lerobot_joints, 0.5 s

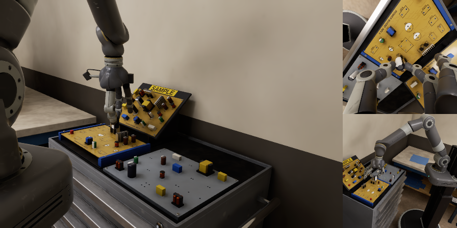R joints -8 33 2 96 -16 54 -15, 644 90 117, 6 0 -100, 98 18 6, 19, tips 0 -22 175, 30 97 175, 0 21 178, -30 94 176. Torso joints 899. Base. Camera -177 -329 378, 93 25 -26, 27 -96 5
{"j1.pos": -7.7, "j2.pos": 33.3, "j3.pos": 1.6, "j4.pos": 96.4, "j5.pos": -16.1, "j6.pos": 54.3, "j7.pos": -14.6, "grip.pos": 13, "thumb_x.pos": 0.0, "thumb_y.pos": -21.5, "thumb_z.pos": 175.5, "index_x.pos": 30.3, "index_y.pos": 96.9, "index_z.pos": 175.4, "middle_x.pos": 0.0, "middle_y.pos": 21.1, "middle_z.pos": 177.5, "ring_x.pos": -30.3, "ring_y.pos": 94.4, "ring_z.pos": 176.3, "t1.pos": 898.7, "forward.pos": 0.0, "left.pos": 0.0, "turn_left.pos": 0.0}

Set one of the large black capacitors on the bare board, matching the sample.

{"j1.pos": -10.1, "j2.pos": 44.5, "j3.pos": 6.8, "j4.pos": 82.2, "j5.pos": -20.4, "j6.pos": 57.9, "j7.pos": -27.8, "grip.pos": 3, "thumb_x.pos": 0.0, "thumb_y.pos": -12.8, "thumb_z.pos": 172.6, "index_x.pos": 30.3, "index_y.pos": 94.1, "index_z.pos": 176.4, "middle_x.pos": 0.0, "middle_y.pos": 8.7, "middle_z.pos": 173.3, "ring_x.pos": -30.3, "ring_y.pos": 95.3, "ring_z.pos": 176.0, "t1.pos": 898.8, "forward.pos": 0.1, "left.pos": 0.0, "turn_left.pos": 0.0}
